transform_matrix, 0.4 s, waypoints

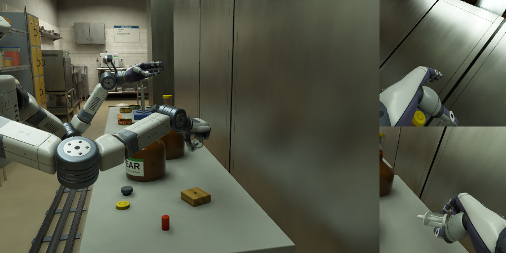R 737 -38 174, 21 44 -88, 80 44 41, 20, tips 15 22 124, 15 69 125, 7 44 63, -10 41 57, -21 40 52. L 643 368 420, 83 -56 0, -52 -77 -36, 96, tips 15 12 123, 21 -106 124, 4 -106 125, -13 -107 122, -28 -104 102. Camera 462 -1131 479, 22 95 -21, 97 -22 0
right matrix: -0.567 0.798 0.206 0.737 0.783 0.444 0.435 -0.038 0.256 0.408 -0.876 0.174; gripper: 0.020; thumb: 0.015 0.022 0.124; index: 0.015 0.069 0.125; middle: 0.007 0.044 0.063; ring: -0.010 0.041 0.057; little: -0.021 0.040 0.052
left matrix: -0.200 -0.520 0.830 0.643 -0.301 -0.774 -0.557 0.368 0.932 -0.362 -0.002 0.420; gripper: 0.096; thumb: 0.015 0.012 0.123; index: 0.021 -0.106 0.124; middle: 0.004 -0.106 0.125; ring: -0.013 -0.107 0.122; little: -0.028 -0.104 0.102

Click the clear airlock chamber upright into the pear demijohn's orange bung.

right matrix: -0.814 0.474 0.336 0.686 0.572 0.756 0.319 0.010 -0.103 0.452 -0.886 0.242; gripper: 0.004; thumb: 0.016 0.035 0.122; index: 0.017 0.056 0.122; ring: -0.010 0.042 0.056; little: -0.021 0.041 0.051
left matrix: -0.200 -0.520 0.831 0.643 -0.301 -0.774 -0.557 0.367 0.932 -0.362 -0.002 0.420
